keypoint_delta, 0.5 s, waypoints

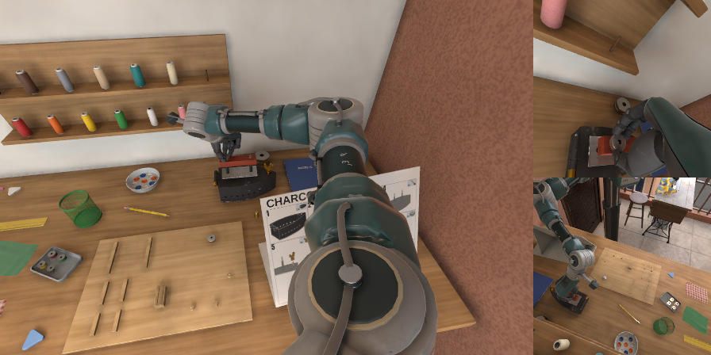R -134 529 631, 1 100 0, 36 0 93, 17, tips 11 31 123, 24 62 125, 6 64 125, -9 41 57, -21 41 52. Base. Head -60 45. Camera 705, 0 71 71, 100 0 0

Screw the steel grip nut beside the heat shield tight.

R500499500498499518503499477t509520493i497488496m499489496r499501499l500501499 B500500499
